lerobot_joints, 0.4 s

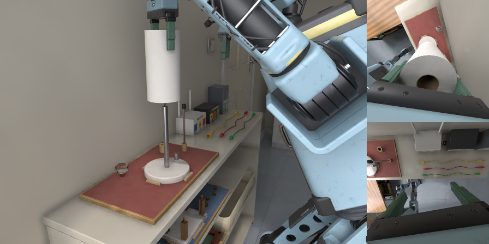R joints 170 77 -105 121 -59 115 -131, 324 -380 365, 0 0 -100, 0 -100 0, 110. L joints 159 16 -100 83 131 -98 110, 448 51 422, 0 0 -100, 69 -72 1, 96. Torso joints 415. Base. Camera 168 808 446, 27 -91 -30, -96 -28 -1
{"right_j1.pos": 169.8, "right_j2.pos": 76.9, "right_j3.pos": -104.9, "right_j4.pos": 120.7, "right_j5.pos": -58.6, "right_j6.pos": 115.3, "right_j7.pos": -130.6, "right_grip.pos": 100, "left_j1.pos": 159.1, "left_j2.pos": 16.4, "left_j3.pos": -100.1, "left_j4.pos": 83.2, "left_j5.pos": 130.5, "left_j6.pos": -97.8, "left_j7.pos": 109.7, "left_grip.pos": 87, "t1.pos": 414.7, "forward.pos": 0.0, "left.pos": 0.0, "turn_left.pos": 0.0}

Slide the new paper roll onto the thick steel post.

{"right_j1.pos": 170.0, "right_j2.pos": 77.0, "right_j3.pos": -104.8, "right_j4.pos": 120.7, "right_j5.pos": -58.5, "right_j6.pos": 115.5, "right_j7.pos": -130.6, "right_grip.pos": 100, "left_j1.pos": 151.7, "left_j2.pos": 19.4, "left_j3.pos": -99.9, "left_j4.pos": 93.8, "left_j5.pos": 123.4, "left_j6.pos": -90.7, "left_j7.pos": 115.4, "left_grip.pos": 82, "t1.pos": 413.9, "forward.pos": 0.0, "left.pos": 0.1, "turn_left.pos": 0.0}
